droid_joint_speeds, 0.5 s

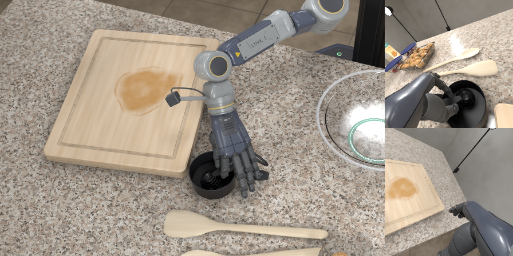R joints 7 100 -65 68 57 -97 53, 592 2 256, 0 0 -100, 100 0 0, 96, tips 15 -12 123, 21 106 124, 4 106 125, -13 107 122, -28 104 102. L joints 28 83 -64 16 24 -75 84, 675 546 48, 13 6 -99, 1 -100 -6, 53, tips 21 -33 125, 21 -64 127, 4 -139 114, -16 -134 108, -36 -120 90. Torso joints 548. Camera 905 1315 1264, -14 -59 -80, -93 36 -11

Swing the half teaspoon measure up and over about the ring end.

[0.00, 0.00, 0.00, 0.00, 0.00, 0.00, 0.00, 0.00, 0.000, 0.000, 0.000, 0.000, 0.000, 0.000, 0.000, 0.000, 0.000, 0.000, 0.000, 0.000, 0.000, 0.000, 0.000, 0.00, 0.04, 0.04, 0.01, 0.02, 0.01, 0.04, 0.47, 0.000, 0.000, 0.000, 0.000, 0.000, 0.000, 0.000, 0.000, 0.000, 0.000, 0.000, 0.000, 0.000, 0.000, 0.000, 0.000]
